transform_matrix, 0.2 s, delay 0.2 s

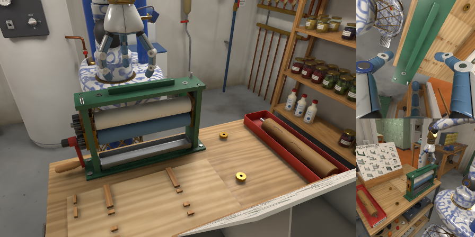R 427 -19 299, 5 -2 -100, 99 -13 5, 94, tips 0 -60 147, 46 26 147, -46 26 147. Base. Camera 987 -125 519, -77 34 -54, 39 92 2
matrix: 0.130 0.990 0.047 0.427 0.992 -0.129 -0.015 -0.019 -0.009 0.049 -0.999 0.299; gripper: 0.094; thumb: 0.000 -0.060 0.147; index: 0.046 0.026 0.147; middle: -0.046 0.026 0.147
base: 0.000 0.000 0.000

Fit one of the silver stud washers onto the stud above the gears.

matrix: 0.268 0.963 0.036 0.424 0.963 -0.268 -0.009 -0.038 0.001 0.037 -0.999 0.298; gripper: 0.061; thumb: 0.000 -0.046 0.147; index: 0.029 0.017 0.134; middle: -0.029 0.016 0.134
